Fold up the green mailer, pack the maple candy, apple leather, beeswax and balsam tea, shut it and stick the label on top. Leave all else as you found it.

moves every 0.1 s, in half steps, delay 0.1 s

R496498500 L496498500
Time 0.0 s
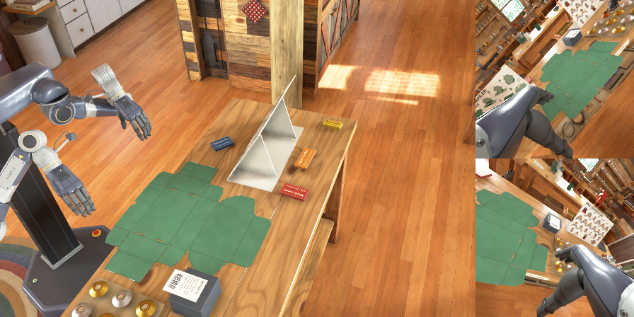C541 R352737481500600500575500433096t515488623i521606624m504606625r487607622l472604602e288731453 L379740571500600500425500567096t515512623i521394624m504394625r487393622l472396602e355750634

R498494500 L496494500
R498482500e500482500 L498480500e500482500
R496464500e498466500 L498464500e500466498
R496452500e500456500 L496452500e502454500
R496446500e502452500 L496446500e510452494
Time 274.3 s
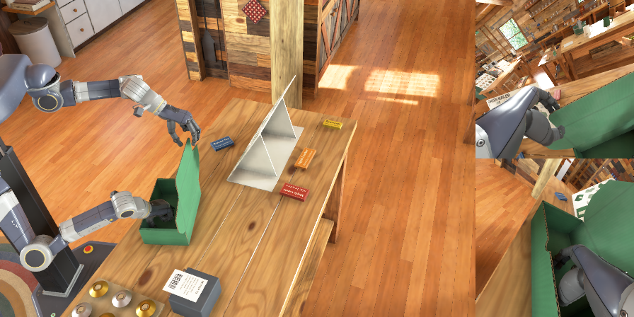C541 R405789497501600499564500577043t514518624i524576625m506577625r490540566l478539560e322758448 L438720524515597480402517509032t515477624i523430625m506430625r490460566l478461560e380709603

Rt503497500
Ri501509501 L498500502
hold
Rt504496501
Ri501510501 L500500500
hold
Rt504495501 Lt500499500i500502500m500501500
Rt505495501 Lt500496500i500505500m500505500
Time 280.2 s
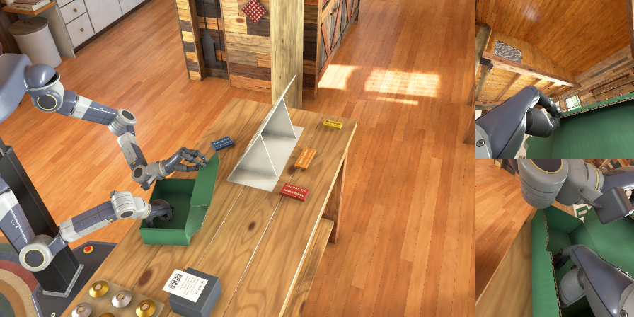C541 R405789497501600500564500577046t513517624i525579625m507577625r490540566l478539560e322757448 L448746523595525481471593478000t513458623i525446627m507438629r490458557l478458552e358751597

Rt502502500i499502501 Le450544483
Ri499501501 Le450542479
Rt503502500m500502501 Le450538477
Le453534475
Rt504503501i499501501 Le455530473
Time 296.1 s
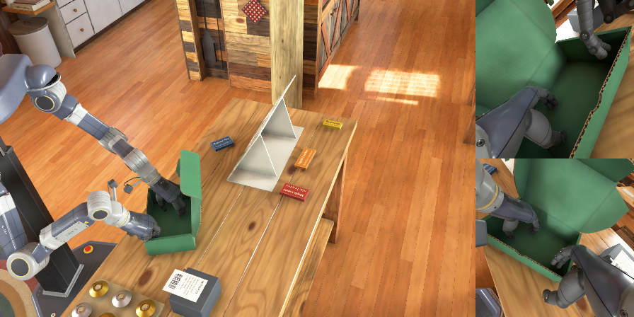C541 R394773472478596518597520512052t515513624i524580625m507581625r490540566l478539560e315757440 L414788509499600500410500543052t515486625i524417626m506420625r490460566l479461559e351759585

R468500509500512500500 Li500502500
R470500515500518500500
R468500521500520502500m500498500 Lt500501500i500502500
R467500525500522502500m500497500 Li500501500
R469502527500524500500i500497499m500496499
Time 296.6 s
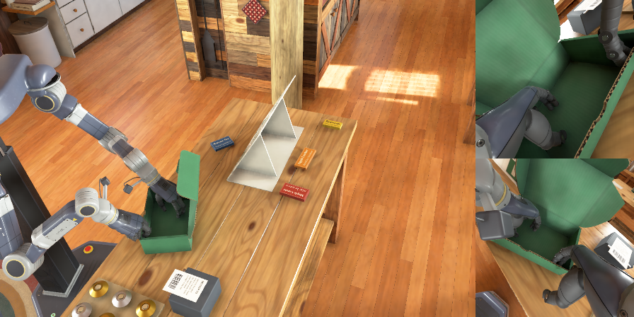C541 R385773476481596521598520496055t515513624i524582626m507584626r490540566l478539560e308762444 L414788509500600500410500543050t515486624i524420625m506421625r490460566l479461559e351759585

R473502525500522500500m499495499 Lm500491502
R478502524500518502500i499496500 Lt500501500
R486500516500512502500m499494499 Li499499500
R492500508500506502500 Lm500490502
Rm500494499
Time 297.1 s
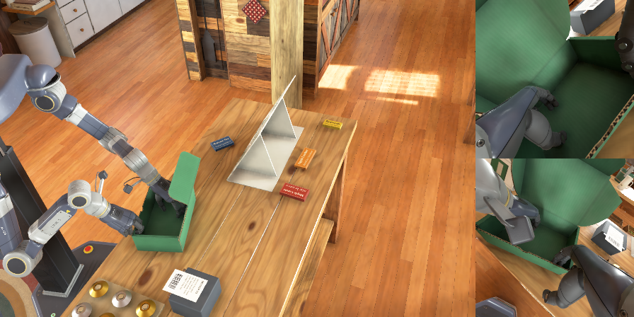C541 R381773481485596524596520481054t515513624i523581625m506582625r490540566l478539560e305765449 L414788509500600500410500543051t515487624i524421625m507421625r490460566l479461559e351759585

Ri500497500m500494499 Li500498500
Rm500493499
R506484500 Lm499490502
R516454498 L500516504
R522432476510498496500i500499500 L500520504e504498504
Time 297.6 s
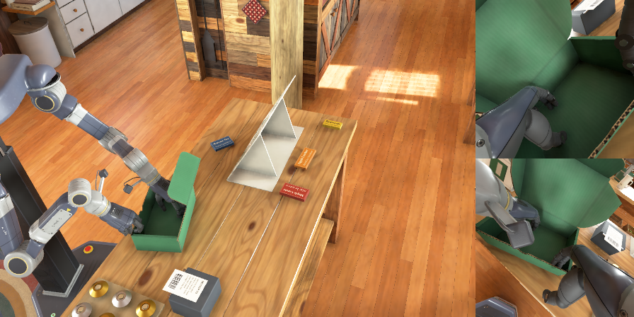C541 R382768481484596524596520481050t515513624i523578625m506577625r490540566l478539560e310762446 L414789509500600500410500543052t515487624i523419625m506419625r490460566l479461559e351759585

R521428442524496489500i500502500m500500501 L500522504m500491502
R520446408538494481500m500504501 L500524504
R522472384551492475500
R533488377555492473500m500503500e466502487
R546494381553494473500e491488476 Lt501499501
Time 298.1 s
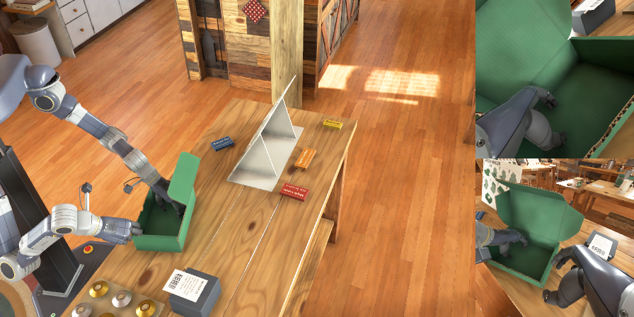C541 R390756457498582558599508493052t515513624i523580625m506579625r490540566l478539560e306760440 L414789509500600499410500543053t515487624i523420625m506420625r490460566l479461559e351759586

R572498409542498477500
R601504450528504485500
R619508476518508490500 L498524506i501499500
R624508485514510492500
R618512490512508494500
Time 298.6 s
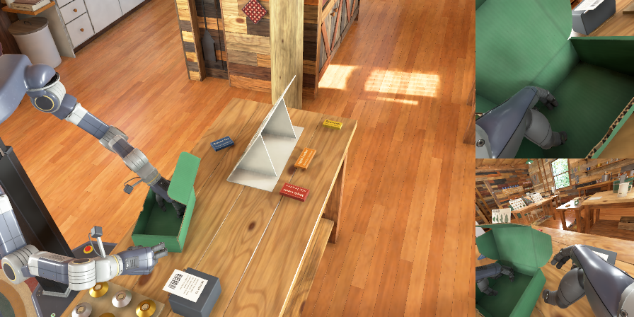C541 R417755443510562578599495491052t515513624i523580625m506580625r490540566l478539560e320751435 L414789509499600500410500543053t515487625i524420625m506420625r490460566l479461559e352759586

R606520500512506494500
R596526506514504494500 Lt501498500
R578530512512502496500
R558530515510502500500
R530520513 Lm500490503
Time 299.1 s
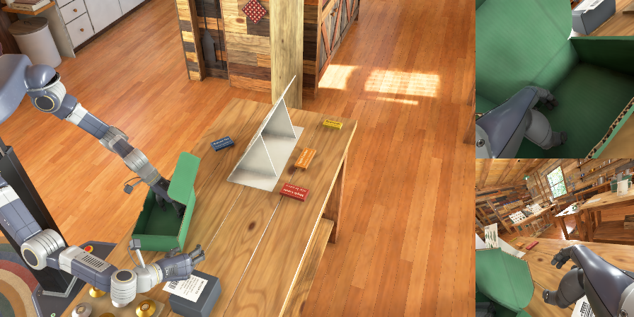C541 R441761444514551585599493488052t515513624i523580625m506580625r490540566l478539560e339736437 L414789509500600500410500543053t515487625i524419625m506420625r490460566l479461559e352759586

R510508508500500500500
Li500500501
hold
R500502506
R498502522
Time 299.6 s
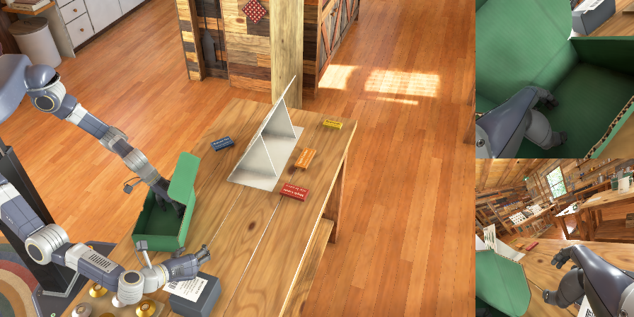C541 R442762445514550585599493488052t515513624i523580625m506580625r490540566l478539560e340736438 L414788509500600499410500543052t515487625i524419626m506420625r490460566l479461559e351759586

R495502534500502500500
R487498532
R480494524e468534499 Li499500499m501490502
R472490515 Lt501498499
R468488511
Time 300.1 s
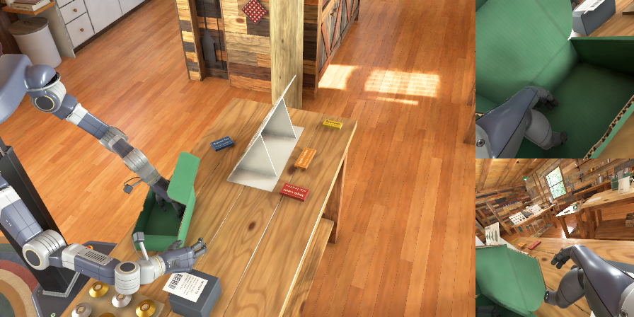C541 R437761452515551585599493486052t514513624i523580625m506580625r490540566l478539560e332746439 L414789509500600499410500543052t515487624i523420625m506420625r490460566l479461559e351759586

R466486511
R466482511 Lt501497500
R468478515t503499501 Li501500501
R470478517 Lt501496501
R474478521t504496501 Lm500489503
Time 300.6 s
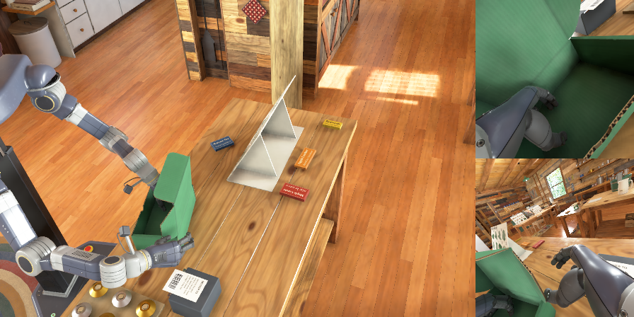C541 R428756455515551585599493486048t513517624i523580625m506580625r490540566l478539560e324752440 L414789509500600499410501543053t515488624i524420625m507420625r490460566l479461559e351759586

R480478524
R485478526t504494500
R491478530t505494500
R499482534 Lt501496500
R505486538
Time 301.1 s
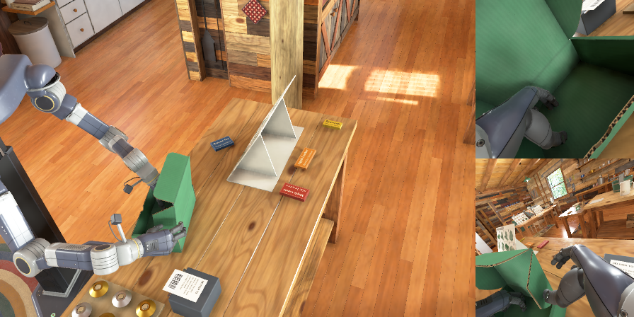C541 R425750462515551585599493487053t515513624i523580625m506580625r490540566l478539560e321755442 L414788509500600499410500543052t515487625i524420626m507419625r490460566l479461559e351759586

R511492542
R513496540
R509498524 Li500500499m499490502
hold
Rt501501500
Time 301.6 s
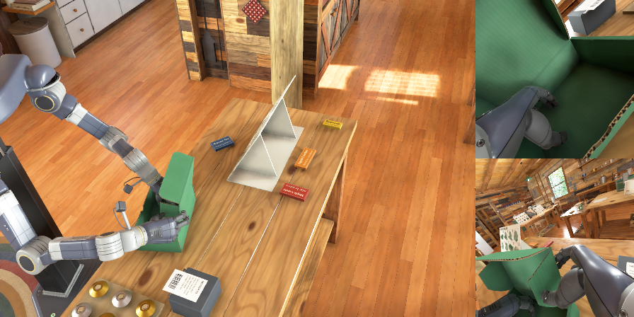C541 R426749469515551585599493487054t517511625i523580625m506580625r490540566l478539560e323755444 L414789509500600500410500543052t515487625i524420625m506419625r490460566l479461559e351759586

Rt500501500
Rt500502500 Lm500491503
Rt499502500
R502502502t499502500 Li500500501
Rt499502500
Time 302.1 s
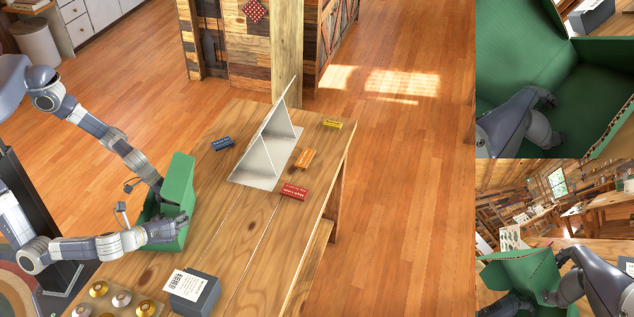C541 R426749469515550585599493487053t516512624i523580625m506580625r490540566l478539560e323755444 L414788509500600500410500543052t515487625i524420625m506419625r490460566l479461559e351759586

Rt499502500
Rt499502500
Rt499502500 Lt501496499
Ri500499500m500499500 L498524506502498506500m501491502
R504502504500500502500t500505500i500495500m500495500 Li500500499
R506504508498500506500 L498524506t500501500
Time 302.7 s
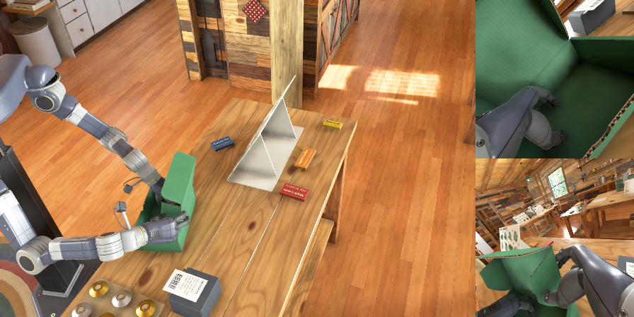C541 R427749469515550585599493487052t515513624i523580625m506580625r490540566l478539560e323755444 L414789509500600499410501543049t515484624i524420626m506420625r490460566l479461559e351759586

R506506512498500508500i501500500m500495500 Lt500503501
R504506514498500508500t500505500i500502500m500495500
R504506516498500508500m500495500 Lt499504501i500500501
R506506516498500508500t500505500m500495500
R506506514500500508500t500505500m501500500 Lt499505501
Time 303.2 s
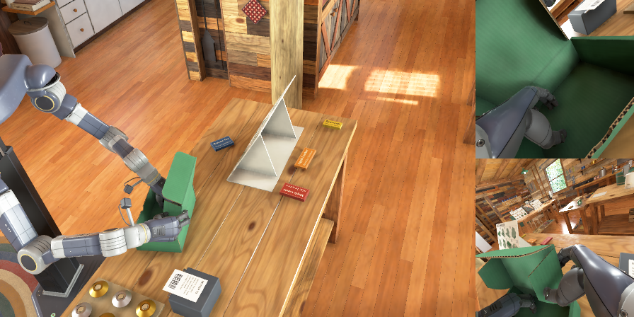C541 R428751472511553584599500487042t515518625i524579626m506572625r490540566l478539560e325754444 L414789509500600500409500542049t516484624i524420625m507420625r490460566l479461559e352759586

R506506514500500508500t500506499i500496500m500497499 Lt499506500
R506506514498502508500t500506499r500500499l501501498 Lm500490503
R506506514498502508500t500506499i500495500m500495499r500501498 Lt499507500
R506506514498500508500t500505499i500496499 Lt499505500
R506506514498500508500m500496499r500500498l500500499
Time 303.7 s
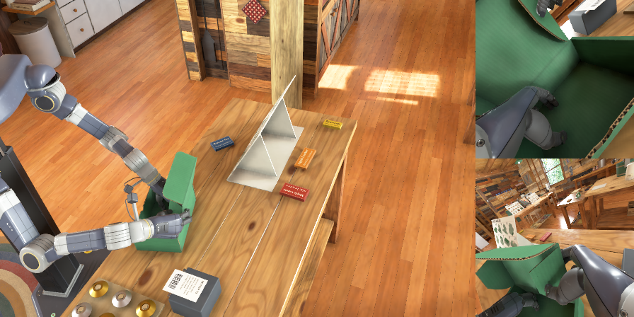C541 R429752475507554584599508486032t515525624i523575626m506569625r490541564l479540558e327752444 L414789509500600499409501542052t515487624i524420626m506420625r490460566l479461559e351759586

R504506514498500508500t500505499i500497499m500495499l500500499
R504506514498500508500t500505499i500497500m500495499r499500498l500500498e506490494 Li500499499
R504504510500500506500t501506499i500497500m500495499
Rt501506499i500497500m500495499r500501498
Rt501507499i500497500m500495499l500500499 Lt499502500
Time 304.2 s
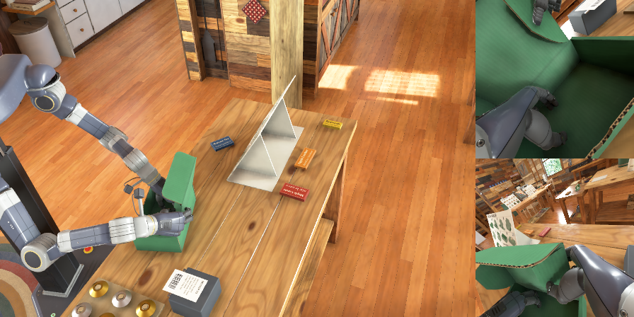C541 R430753477504556583598514486022t515530623i523570625m506565624r490541562l479540556e329750443 L414789509500600499409500542053t515488624i524419625m506420625r490460566l479461559e351759586

Rt501508499i500496500m499494499 Li500500501
Rt501509498i499496499m499493498r500500499l500501499
Rt500509498i499495499m499491498 Lm500489502
Rt500509497i500495499m500490497
Rt500509497i500496499m500490497r500501499l501500499 Lt499501501i500501500
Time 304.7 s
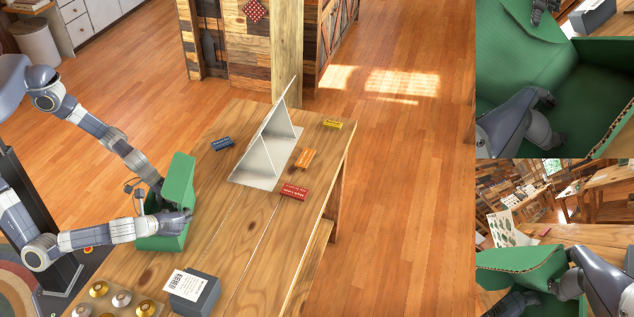C541 R430753477504556583598514486011t516536622i523564624m506561624r490541560l478540555e329750443 L414789509500600499409501542053t515488624i524419626m506420625r490460566l479461559e351759586

Rt501509497i500496499m500491497
Rt500503500i499495500m499493498r499501498l500500498
Rt499505502i498494500m498493499
Ri498494500m498493500
Rt499505502i498494500m499493499 Lt499502500
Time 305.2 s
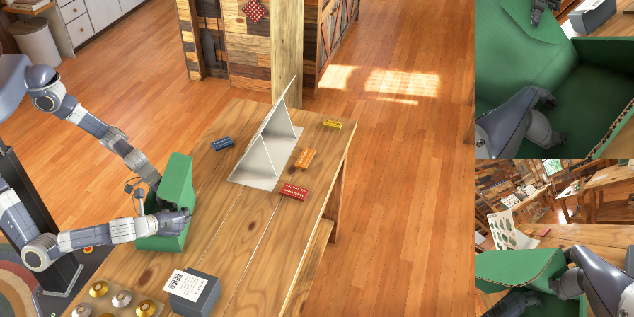C541 R430753477504556583598514486005t514538624i522558624m505557625r490542558l478541553e329750443 L414788509499600500409500542053t515487625i524419626m506419625r490460566l479461559e352759586

Rt500507500m499491497 Li500502500
Rt501514498i499494500m500488494
R500506504t503521493i500493498 Lt499502499i500502499
hold
Rt499500498i501493497m503493495 Li500502500m500490503
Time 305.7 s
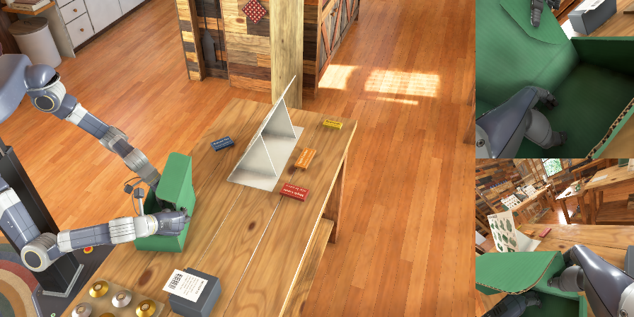C541 R430753477504556583598513486004t513537626i520556626m501555625r490542558l478541553e329750443 L414789509500600500409500542052t515487624i524420625m506419625r490460566l479461559e351759586

Rt499497498i500489496m503490495 Lt500501500
Ri500488495m503489494 Li500499500
Rt501508495i499488494m502489493 Li500499500
Rt503521492i499490495m501490493 Li500498500
Rt505529489 Li500499500
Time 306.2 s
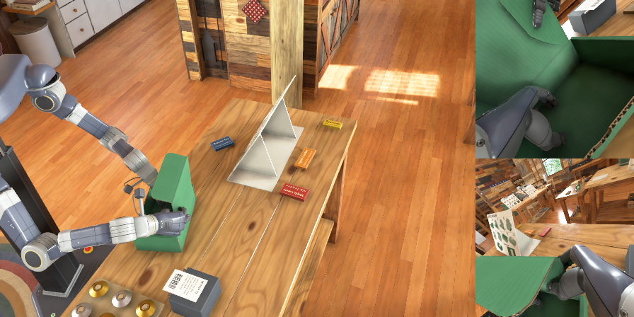C541 R430753478503556583598514487004t513529625i522548622m506549621r490542558l478541553e329750443 L414789509500600499410500543052t515487624i524420625m506419625r490460566l479461559e351759586

L500500500500500500500
Ri499502501m499501501
Rm499501501 Lt500499500
Lm501497500
Ri498493497m498493498 Lm501498500
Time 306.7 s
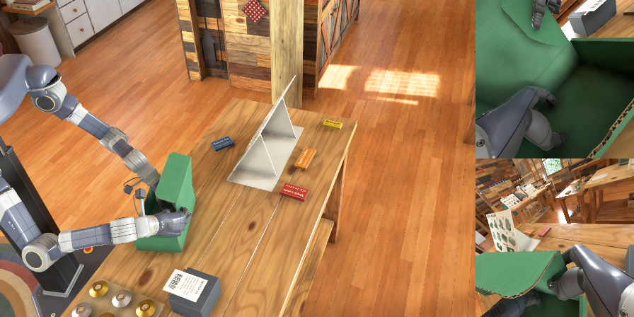C541 R430754477503556583598514486004t515537623i522556625m508555624r490542558l478541553e329750443 L414788509501600499410501543056t515488624i524419625m506413627r490460566l479461559e351759586

Ri498488495m498490496 L498498502500500500500m501500500
Ri498488495m498489495 Lm500502499
Lm500504499
Lm499506498
Rt502514495i500495499m499496499 Lt500503500i500497500m500502499
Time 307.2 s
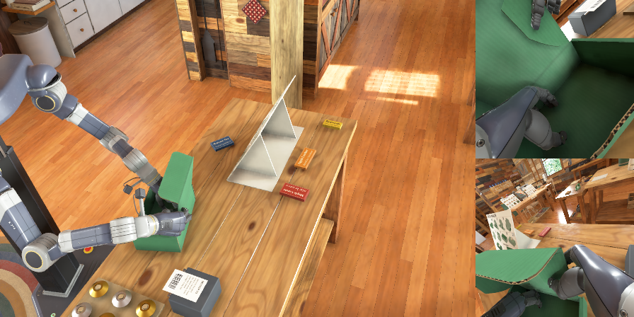C541 R430754477504556583598514486003t514537623i520556625m506555624r490542558l478541553e329751443 L414788509501600499410501543054t515487624i524419625m507416626r490460566l479461559e351759586

Rt501503499i501499500m500499500
Rt500499500i500501500m500501500
Rt500498500i500502500m501502500 Lm500499500
Rt500497500i499503500m500503500
Rt500495500i500505500m500506500r500500501l500500501
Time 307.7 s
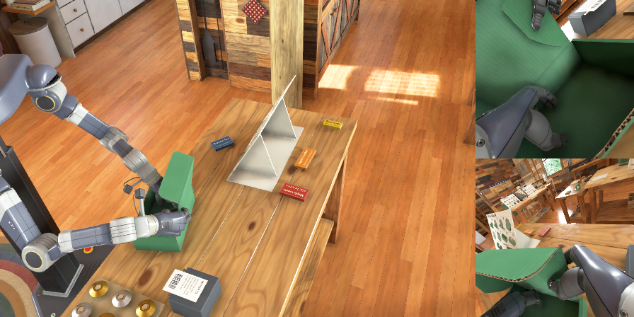C541 R430754477503556583598514486009t514534623i520559626m506558625r490542558l478541553e329751443 L414788509501600499410501543058t515490624i524417625m507417625r490460566l479461559e351759586

Rt500485500i501515499m500516499r500499504
Rt501475500i502521499m500521500r500499505l501498503
Rt501470499i503526498m500522500r500500504l501498503
Rt501475498i502514500m500513501r500500502l501498503
Rt501484498i502505501r500500502l500500502
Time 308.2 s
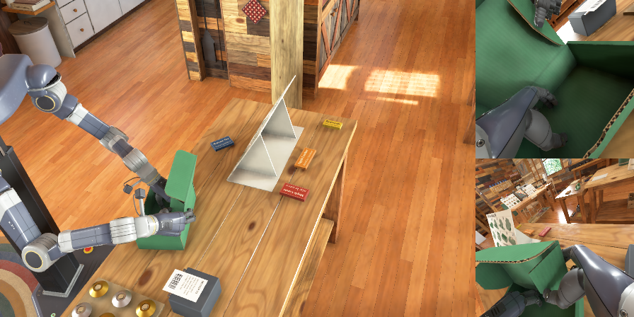C541 R430754477503556583598514486064t515505624i522585624m506583625r490541563l479539556e329751443 L414788509501600499410501543058t515490624i524417625m507417625r490460566l479461559e351759586

Rt500501500i501498501
Rt500510502r500500502l501500502
Rt499512502l501500502
Rt500509501r500499501
Rl500501501
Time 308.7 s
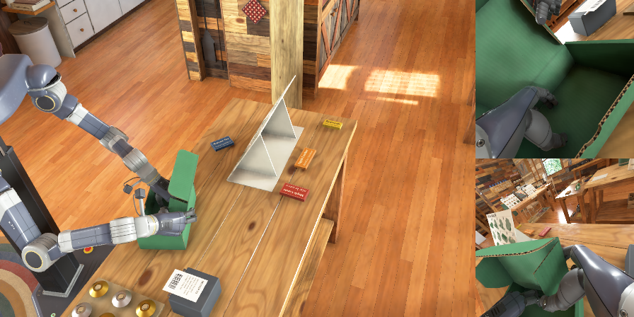C541 R430754477503556583598514486065t515505624i524586625m506586626r490541565l479538559e329751443 L414788509501600499410501543058t515490624i524417625m507417625r490460566l479461559e351759586

Rt500502500i500499500m500499499
Rt500506500i500496500m500496499r500500499l500501499
R498498498t500508500i500495500m500496499r500500497l501500497
R494498488t500506500i500497500m500498500l501500497
R493498474i500497500m500498500r500500497
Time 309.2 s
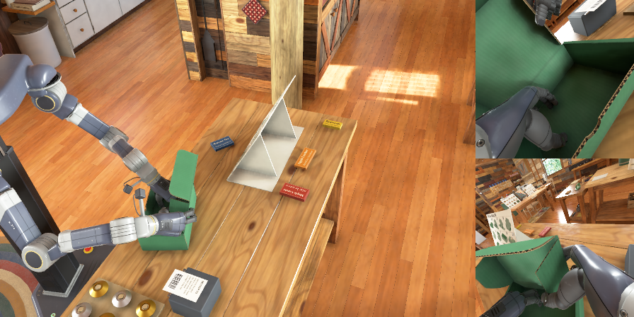C541 R430754476503556583598514486060t515508624i524583625m506582625r490540563l479539557e329750443 L414788509501600499410501543058t515490624i524417625m507417625r490460566l479461559e351759586

R491498460500500502500t500504500i500498500m500499500r500500497l500500498
R491498448500500504500t500503500r500501498l500501498
R489498440t500503500i500499500l500501499
R485498434t500502500r500500501l500500501
R480496426m500499500r500500502
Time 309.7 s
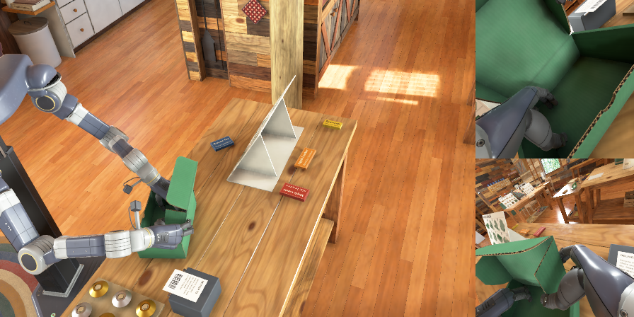C541 R427754462502556583598516486065t515504624i524585625m506584625r490541561l479540555e328748438 L414788509501600500410501543058t515490624i524417625m507417625r490460566l479461560e351759586

R470494425496500496500l500499502
R451488439482498482500t500502500i500501500m500503500r500500504l500499504
R433484455471498473500r500499503l501499503e440530489 L498496502500500502500
R419480468462496477500r500500502 L496490506502500506500
R410480478456494487500r500500501 L494474506500500504500
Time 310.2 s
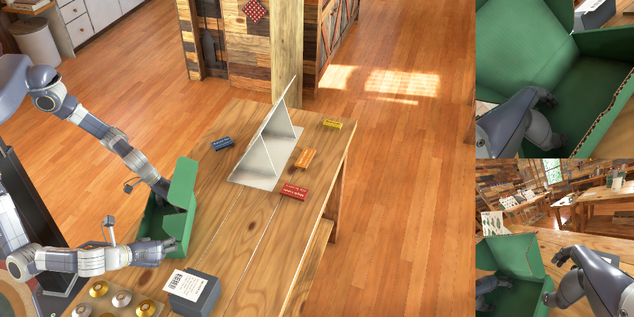C541 R413751445511570571599498486062t515508624i524585625m506585625r490540565l479538559e316753434 L414787509499600500410499543058t515490624i524417625m507417625r490460566l479461560e352758586

R408480492454494499500 L492440504496500496500
R416480500456494505500 L484412502492500486500
R432484503464494507500 L466408497487500472500
R452488503476496506500 L446420497483502466500
R476494502488498504500 L426434502487502472500e454526513
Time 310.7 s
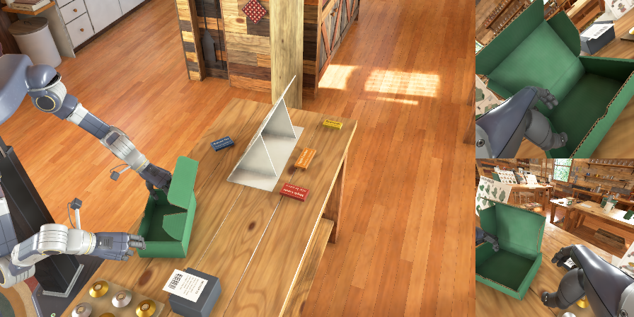C541 R393747442509590543600494492062t515508624i524585625m506585625r490540566l479538559e307755433 L407767508517598491412519543058t515490624i524417625m507417625r490460566l479461560e348761587

R494498502 L420450508492500484500e464520507
L432468509e476512500
L452482507e488506498
L474492503
L490498502500500500500
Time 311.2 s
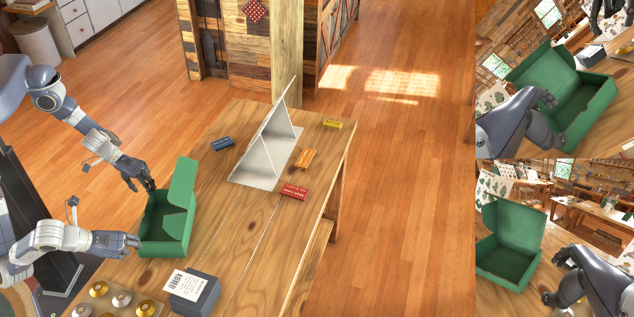C541 R393747442507591541600495492062t515508624i524585625m506585625r490540566l479538559e307755433 L392758510524596487413527542058t515490624i524417625m507417625r490460566l479461560e342764588

L498500502
hold
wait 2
R496496504 L498498502
L496498504
hold
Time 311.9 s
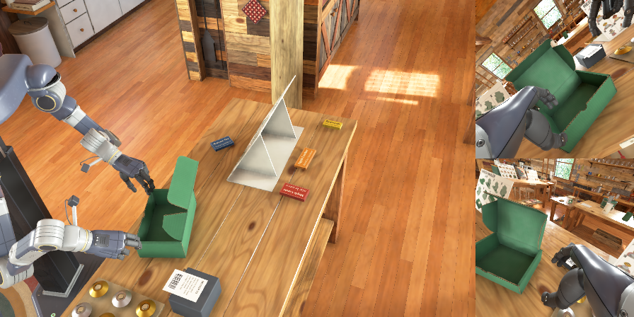C541 R392747442507591541600495493062t515508624i524585625m506585625r490540566l479538559e307755433 L392758510524596487413527542058t515490624i524417625m507417625r490460566l479461560e342764588

R498498502 L498498502
hold
R498498502
R488500506492500498500t500498500i500502500m500502500 L502498518t500502500i500498500m500498500
R470502513478498498500 L507492548502498502500
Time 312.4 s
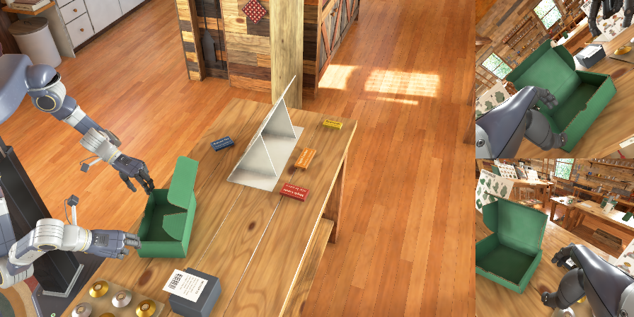C541 R392747442507591541600495492062t515508624i524585625m506585625r490540566l479538559e306755433 L392758510524596488413527542058t515490624i524417625m507416625r490460566l479461560e341764588

R452504521464498495500t500498500e470518511 L510488576502498504500
R439506529452500493500e460524521 L512486598502498506500
R439506529454500493500 L516484608502496508500
R452504521464498495500 L518484610504496506500
R472502511476498498500 L518486610504496506500e481500530
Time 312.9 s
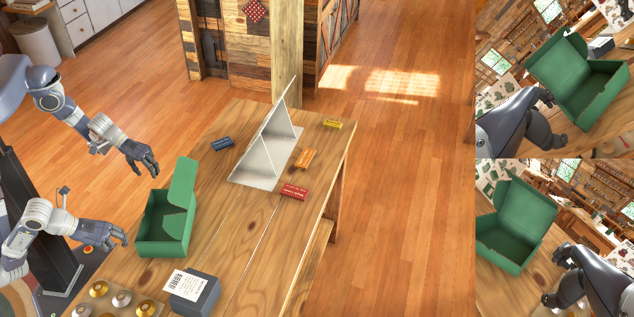C541 R379749447513599506599487496066t515506624i524587625m506587625r490540566l479538559e297762440 L396755534520598490411522540062t515491624i524415625m507415625r490460566l479461560e332767595

R488502504490500500500 L518486610504496508500e489494534
L518484608504496508500e497490534
R498498502 L516484608504496506500e501490534
R498498502 L514486598504496506500e503490534
L510488576e505488528
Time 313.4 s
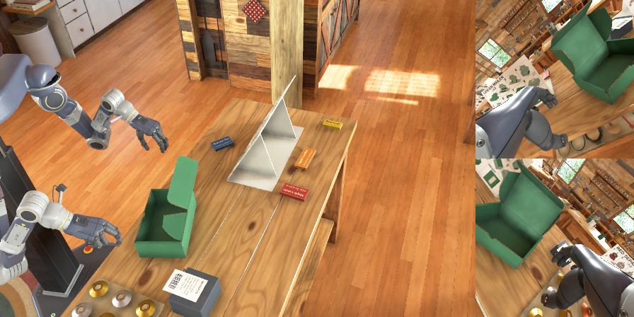C541 R376749447514599499599486497066t515506624i524587625m506587625r490540566l479538559e296762441 L400751564514599493408515537062t515491624i524415625m507415625r490460566l479461560e330765604

L507492546502498502500
L502496518
hold
hold
hold
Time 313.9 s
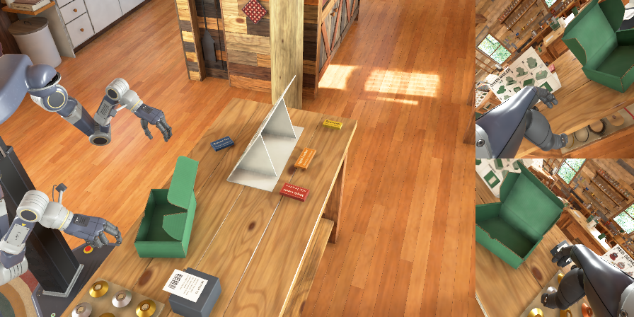C541 R376749447514599499599486498066t515506624i524587625m506587625r490540566l479538559e296762441 L401750573512599494408514536062t515491624i524415625m507415625r490460566l479461560e330764607

hold
L498500498
hold
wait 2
B500501500
B501504500
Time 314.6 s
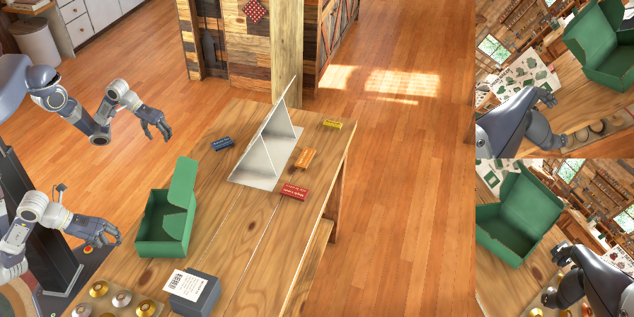C541 R376749447514599499599486498066t515506624i524587625m506587625r490540566l479538559e296762441 L401750572512599495408514536062t515491624i524415625m507415625r490460566l479461560e330764607

B501508499
B502512498
B503516498
B503520498
B503524497
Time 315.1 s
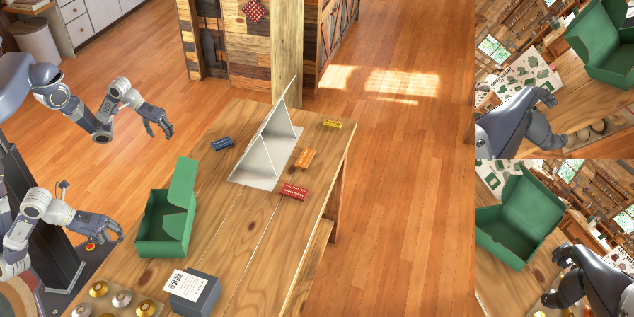C541 R378749452514599499599486497066t515506624i524587625m506587625r490540566l479538559e298762448 L404750577512599495408514537062t515491624i524415625m507415625r490460566l479461560e333764613

B504528496
B505532496
B506535496
B506539495
B507542495
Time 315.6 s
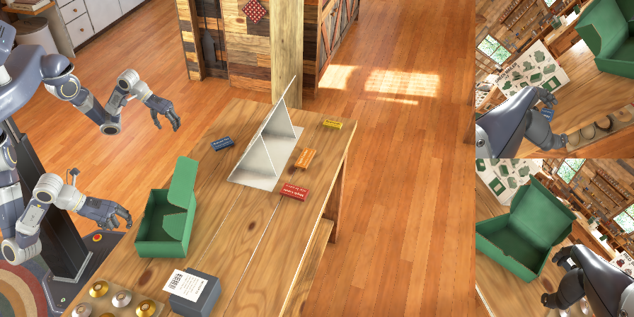C541 R383749467514599499599486496066t515506624i524587625m506587625r490540566l479538559e303762465 L410750592512599494409514538062t515491624i524415625m507415625r490460566l479461560e341764630

B507546495
B508549494
B508552493
B509554493
B509557493
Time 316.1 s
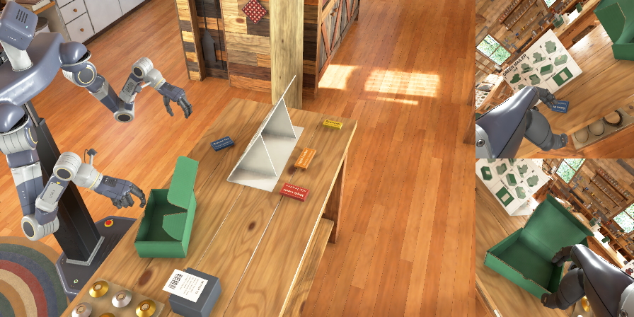C541 R391749490514599498599486493066t515506624i524587625m506587625r490540566l479538559e311762490 L421750614512599494409513540062t515491624i524415625m507415625r490460566l479461560e353764654

B509560493
B510563493
B511564492
B511566492
B511568492
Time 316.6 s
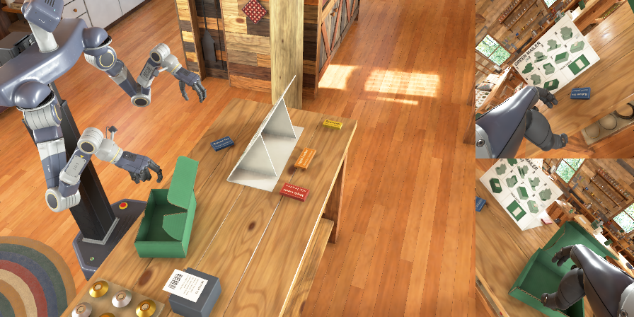C541 R402749519514599498599486490066t515506624i524587625m506587625r490540566l479538559e323762522 L436750642512599494411514543062t515491624i524415625m507415625r490460566l479461560e369764685

B511570491
B511571491
B511571491
B512572491
B512573491
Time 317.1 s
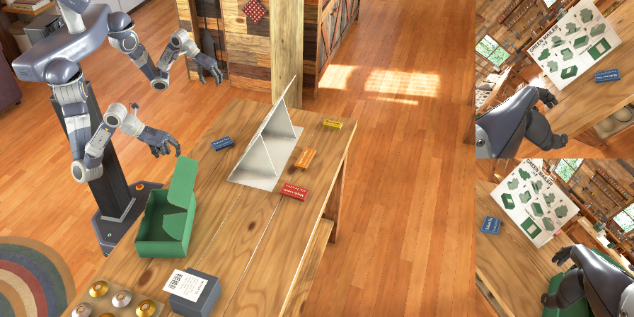C541 R416749552514599497598486487066t515506624i524587625m506587625r490540566l479538559e336762558 L454750674512599493412514546062t515491624i524415625m507415625r490460566l479461560e389764719

B512574491
B512574491
B512574491
B511573491
B511572491
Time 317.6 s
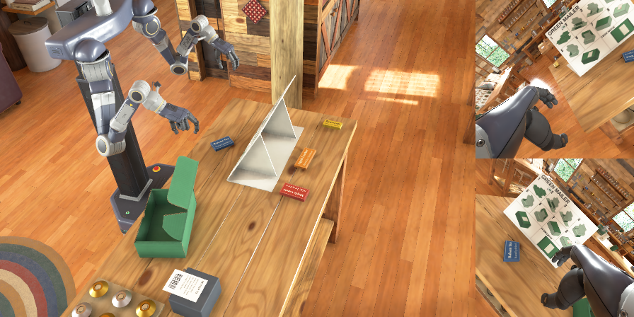C541 R431749586513599497598486484066t515506624i524587625m506587625r490540566l479538559e352762594 L473750706511599493414514549062t515491624i524415625m507415625r490460566l479461560e410764754

B512572491
B512571492
B511570492
B511568492
B511567492
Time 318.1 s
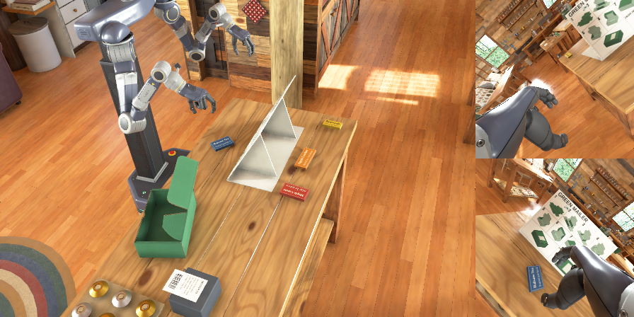C541 R447749618513599497597486480066t515506624i524587625m506587625r490540566l479538559e368762629 L494750737511599492415513552062t515491624i524415625m507415625r490460566l479461560e431764786

B510565492
B510563492
B510560492
B509558493
B508555493
